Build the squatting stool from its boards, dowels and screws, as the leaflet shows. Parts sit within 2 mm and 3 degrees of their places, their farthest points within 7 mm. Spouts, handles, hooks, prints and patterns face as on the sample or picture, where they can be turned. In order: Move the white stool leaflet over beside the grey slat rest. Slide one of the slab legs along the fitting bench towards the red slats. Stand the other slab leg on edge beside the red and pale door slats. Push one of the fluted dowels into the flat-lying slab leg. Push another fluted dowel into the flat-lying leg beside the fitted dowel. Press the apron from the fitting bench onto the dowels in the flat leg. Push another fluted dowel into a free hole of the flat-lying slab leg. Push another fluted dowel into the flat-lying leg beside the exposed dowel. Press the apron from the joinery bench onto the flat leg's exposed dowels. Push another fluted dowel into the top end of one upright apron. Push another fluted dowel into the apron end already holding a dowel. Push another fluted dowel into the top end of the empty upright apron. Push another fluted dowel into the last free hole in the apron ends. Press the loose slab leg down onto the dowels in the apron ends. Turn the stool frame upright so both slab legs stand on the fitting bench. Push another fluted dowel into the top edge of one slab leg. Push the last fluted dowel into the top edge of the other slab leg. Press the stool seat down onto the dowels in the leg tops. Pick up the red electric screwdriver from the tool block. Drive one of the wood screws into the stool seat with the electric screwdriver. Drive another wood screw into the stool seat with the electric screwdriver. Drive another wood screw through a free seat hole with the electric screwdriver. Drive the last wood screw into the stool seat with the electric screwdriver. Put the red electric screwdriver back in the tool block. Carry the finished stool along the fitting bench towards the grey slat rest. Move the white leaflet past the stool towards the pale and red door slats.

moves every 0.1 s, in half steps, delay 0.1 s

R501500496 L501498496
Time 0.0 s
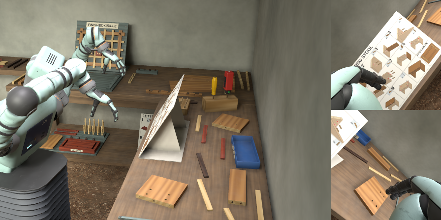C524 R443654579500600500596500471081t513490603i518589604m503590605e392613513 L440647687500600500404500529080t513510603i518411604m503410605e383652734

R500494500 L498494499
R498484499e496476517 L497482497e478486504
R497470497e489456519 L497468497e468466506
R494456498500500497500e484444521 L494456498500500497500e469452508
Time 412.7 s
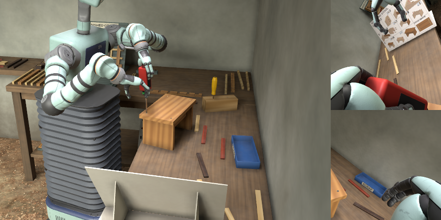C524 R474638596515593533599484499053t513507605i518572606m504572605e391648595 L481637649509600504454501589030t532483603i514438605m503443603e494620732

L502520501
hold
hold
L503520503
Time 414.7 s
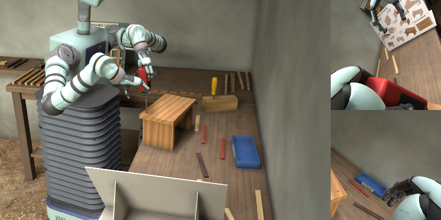C524 R474638596515593533599484499053t513507605i518572606m504572605e391648595 L481638649509600504453501589029t532483603i514438605m503444603e494622732

hold
hold
L503524503
hold
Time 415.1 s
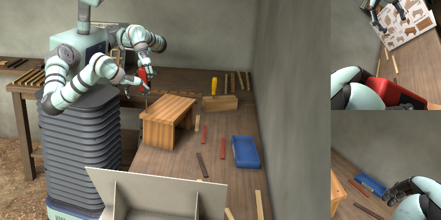C524 R474638596515593533599484499053t513507605i518572606m504572605e391648595 L481638649509600504453501588029t532483603i513438605m503444603e494622732

hold
L502524501
hold
hold
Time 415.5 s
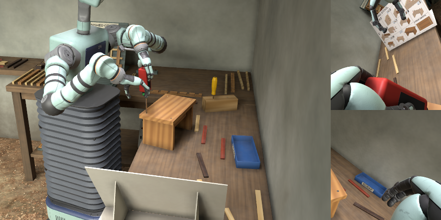C524 R474638596515593533599484500053t513507605i518572606m504572605e391648595 L481638649509600504453501588029t533483602i513438604m503444603e494622732

L503520503
L503514503
L502502504
L500494503
L499494504
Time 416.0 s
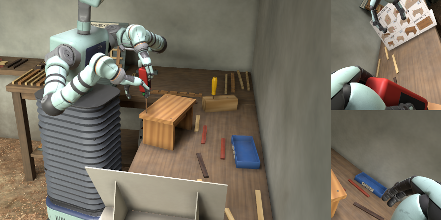C524 R474639596515593533599484499053t513507605i518572606m504572605e391648595 L481638649509600505453500588029t533483603i513438605m503444603e494622732

hold
hold
Lt493469489m501508497
L500498503t496471491i502520495
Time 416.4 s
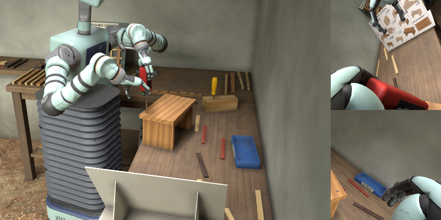C524 R474638596515593533599484499053t513507605i518572606m504572605e391648595 L481637649509599505455500589033t524484604i515437605m503440604e494621732

L502486501t498476493i502517496m500507498
L500472503t498479495i501515497m500506498
L502450513t499481496i501513498m500505499
L508436528t498483497i500512498
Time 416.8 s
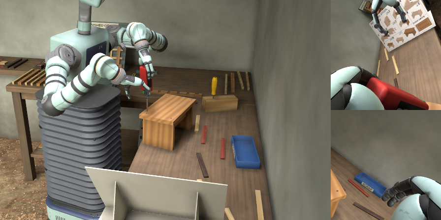C524 R475639595515593533599484499053t513507605i518572606m504572605e391648595 L482635649509599505455500589034t525485604i516436605m503440605e494619732

L524454558t497484497i500511498m500504499
L541480584t496485497e537508567
L550494594t496486497i501511498e539520580
L551498597t496487498m500504499e536520587
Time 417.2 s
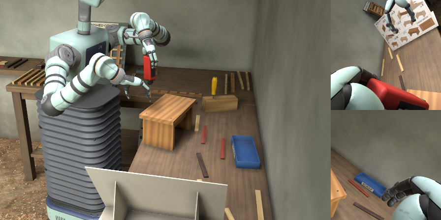C524 R474638595515593533599484499053t513507605i518572606m504572605e391648595 L487626660510599504455501589034t525485604i515436605m503439605e499615741

L548502597i501510499e529522586
L545506595m500503499
L546512593
L546516593
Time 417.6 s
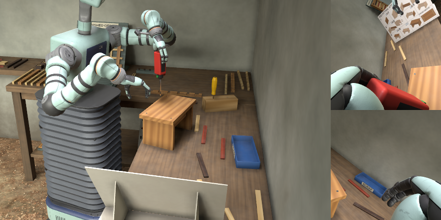C524 R475638596515593533599484500053t513507605i518572606m504572605e391648595 L498627681510599504455501589035t523486605i516436606m503439605e505620761

L546524593t497487498e502546589
L547532592i500509498e493556584
L546540588e486558583
L543544585e480556581
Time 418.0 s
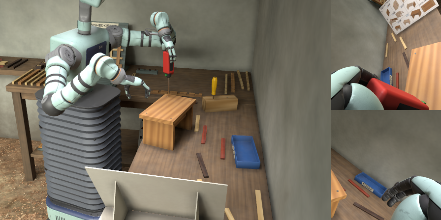C524 R475638596515593533599484500053t513507605i518572606m504572605e391648595 L508633701509599504455501589036t522486605i516436606m503439605e506629782

L541548586e474558578
L541548584e467558572
L542550582e462554565
L539550580e459552560
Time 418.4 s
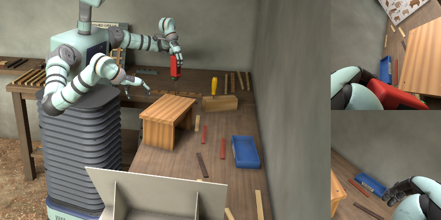C524 R475638596515593533599484500053t513507605i518572606m504572605e391648595 L518644719509600504455501589036t521486605i515436605m503439605e500642799

L530554563e460554542
L522558545
L510548522
L500530506
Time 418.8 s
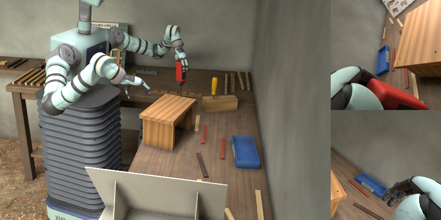C524 R475638596515593533599484500053t513507605i518572606m504572605e391648595 L525657734509599504455501589036t521486605i515436605m503439605e491654810

L497512500
hold
hold
hold
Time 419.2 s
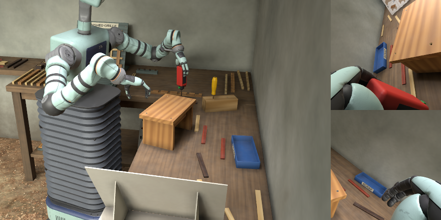C524 R475638596515593533599484499053t513507605i518572606m504572605e391648595 L526662734509599504455500589036t521486605i515436605m503439605e488657811

hold
hold
L498496499
hold
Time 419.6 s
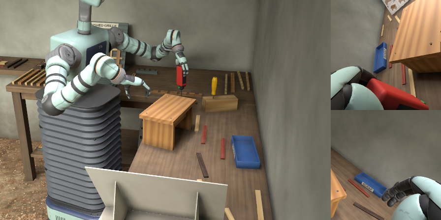C524 R475638596515593533599484499053t513507605i518572606m504572605e391648595 L526662734509599505455500589036t521486605i515436605m503439605e489657811

hold
L496494502
hold
hold
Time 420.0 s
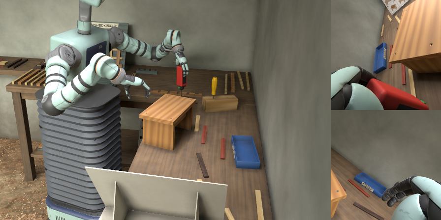C524 R475638596515593533599484499053t513507605i518572606m504572605e391648595 L526662734509599505455500589036t521486605i515436605m503439605e489657810

L496496502
L494496500
L493496502
L492496503
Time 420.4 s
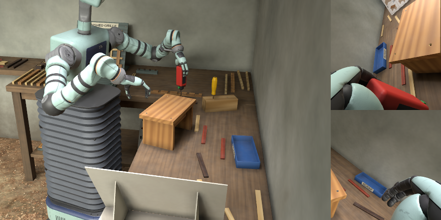C524 R475638596515593533599484499053t513507605i518572606m504572605e391648595 L525662734509599505455500589036t521486605i515436605m503439605e489657810

L492496503
L493496502
hold
hold
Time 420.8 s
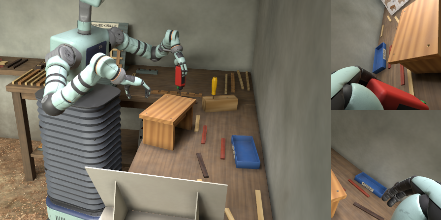C524 R475638596515593533599484499053t513507605i518572606m504572605e391648595 L524662734509599505455500589036t521486605i515436605m503439605e488657811

hold
L499498502
L499502502
L499504502
L499504502
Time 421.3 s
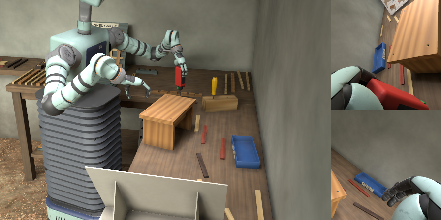C524 R475638596515593533599484499053t513507605i518572606m504572605e391648595 L524663734509599505455500589036t521486605i515436605m503439605e488657811

L499506502
L499506502
L496504502
L496502502
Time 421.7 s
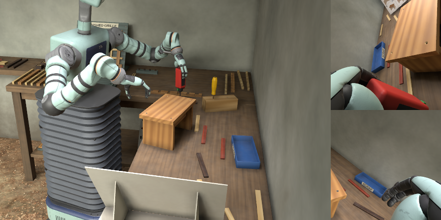C524 R475639596515593533599484499053t513507605i518572606m504572605e391648595 L524665734509599505455500589036t521486605i515436605m503439605e487659811

L499502502
L499502502
L499502502
hold
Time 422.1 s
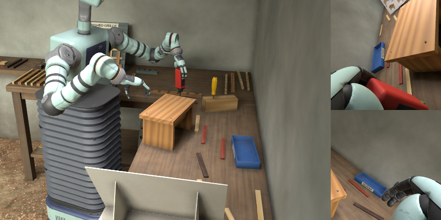C524 R474638596515593533599484499053t513507605i518572606m504572605e391648595 L524666734509599504455500589036t521486605i515436605m503439605e486660811

Le498512493
hold
L500502503
hold
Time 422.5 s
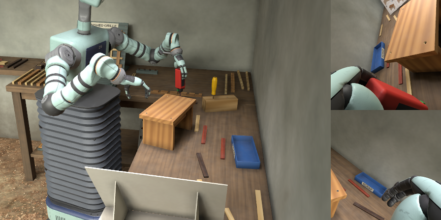C524 R474639596515593533599484499053t513507605i518572606m504572605e391648595 L524666734509599504455500589036t521486605i515436605m503439605e486661810

hold
hold
hold
L499492502
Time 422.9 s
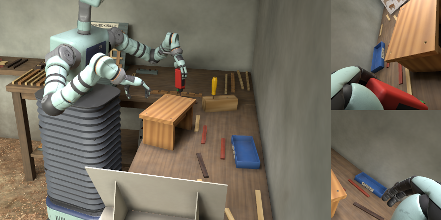C524 R474639596515593533599484499053t513507605i518572606m504572605e391648595 L524666734509599504455500589036t521486605i515436605m503439605e486661810

L499480502
L499466502
L497456503
L496450502
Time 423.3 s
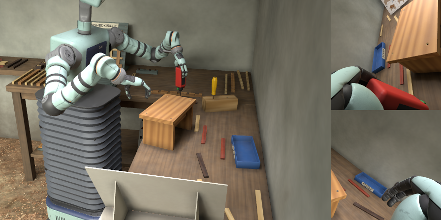C524 R475639596515593533599484499053t513507605i518572606m504572605e391648595 L524663734509599505455500589036t521486605i515436605m503439605e488657811

L497448497
L500438484e530462478
L505430470e537454463
L509430447
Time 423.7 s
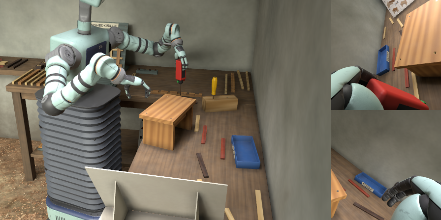C524 R474638596515593533599484499053t513507605i518572606m504572605e391648595 L524651733509599505455500589036t521486605i515436605m503439605e493649809

L511434430
L510436424
L510436424
L512436425e525460413
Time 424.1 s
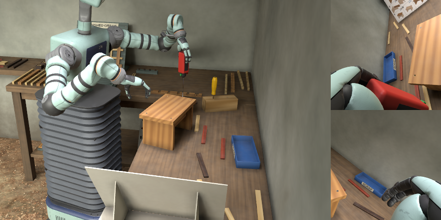C524 R475639596515593533599484499053t513507605i518572606m504572605e391648595 L527638718509599505455499589036t521486605i515436605m503439605e502636796

L513436424
L512436423
L512440425
L511454433
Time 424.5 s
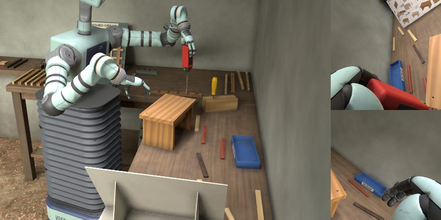C524 R475639596515593533599484499053t513507605i518572606m504572605e391648595 L531624701509599505455499589036t521486605i515436605m503439605e507625777

L506474444
L504498469
L501514493
L499510504
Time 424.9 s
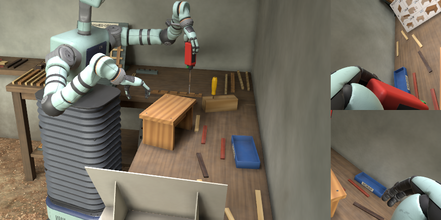C524 R474639595515593533599484499053t513507605i518572606m504572605e391648595 L533619688509599505455499589036t521486605i515436605m503439605e506619764

hold
L497496503
hold
L499498502
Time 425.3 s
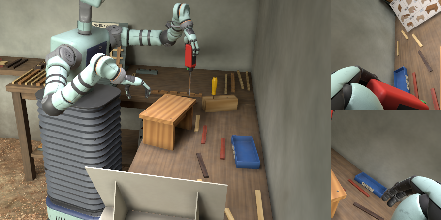C524 R475638596515593533599484500053t513507605i518572606m504572605e391648595 L533621689509599505455500589036t521486605i515436605m503439605e506621765

L500504503
L500510503
L503516503
L504520501
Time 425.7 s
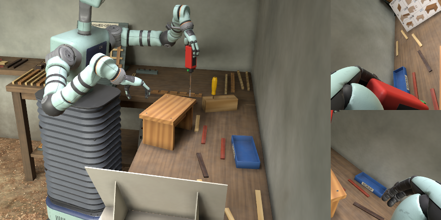C524 R475639596515593533599484499053t513507605i518572606m504572605e391648595 L533623688509599505455500589036t521486605i515436605m503439605e506622765

L502518501e497524495
L497512503
L497508503
L497506503
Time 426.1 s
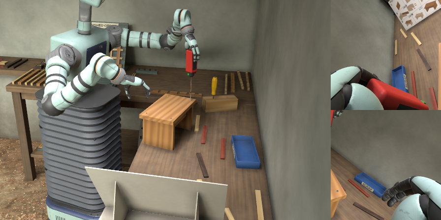C524 R475639596515593533599484499053t513507605i518572606m504572605e391648595 L534627688509599505455500589036t521486605i515436605m503439605e506626765

hold
hold
hold
L502500504
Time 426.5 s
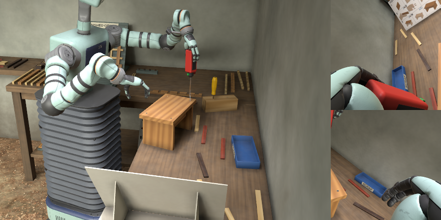C524 R474638596515593533599484499053t513507605i518572606m504572605e391648595 L534628688510599504455501589036t521486605i515436605m503439605e506627765

L502496504
L499492504
L497486503
L497476503
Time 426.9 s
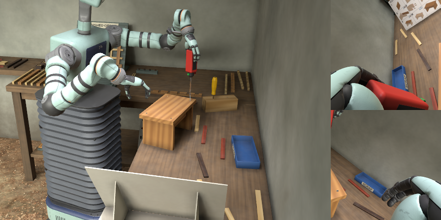C524 R475639596515593533599484499053t513507605i518572606m504572605e391648595 L534627688509599504455500589036t521486605i515436605m503439605e506626765

L496470505
L496470505
L497474503
L497484503
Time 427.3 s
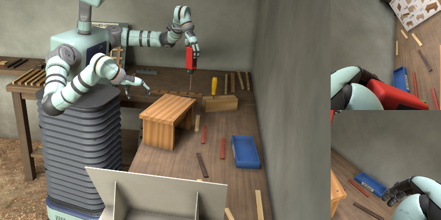C524 R474639596515593533599484499053t513507605i518572606m504572605e391648595 L534623688509599505455500589036t521486605i515436605m503439605e506623764

hold
L499494504
hold
hold
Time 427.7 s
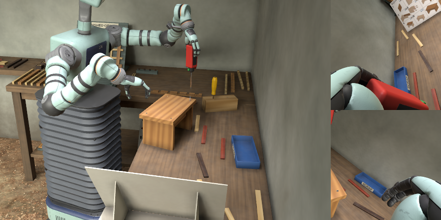C524 R475639596515593533599484499053t513507605i518572606m504572605e391648595 L534621688509599505455500589036t521486605i515436605m503439605e506621764

hold
hold
L498496506
hold
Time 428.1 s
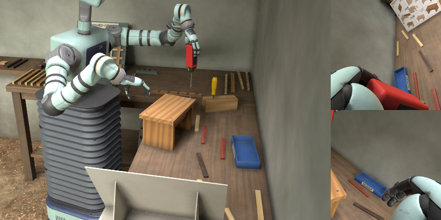C524 R474639596515593533599484499053t513507605i518572606m504572605e391648595 L534621688509599505455500589036t521486605i515436605m503439605e506621764

hold
hold
L497502503
L496510502
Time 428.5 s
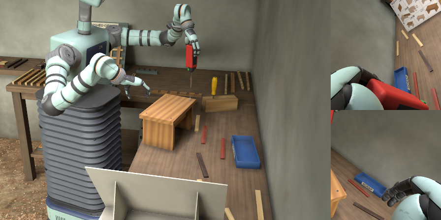C524 R475639596515593533599484499053t513507605i518572606m504572605e391648595 L534621688509599505455500589036t521486605i515436605m503439605e506622764

L496518502
L497524503
L497522503
L497514503
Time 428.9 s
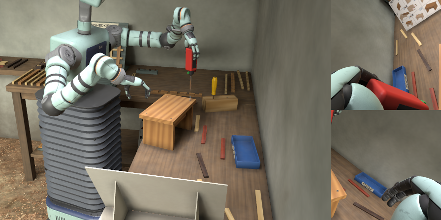C524 R475639596515593533599484499053t513507605i518572606m504572605e391648595 L534626688509599505455500589036t521486605i515436605m503439605e506625765

L497504503
hold
hold
hold
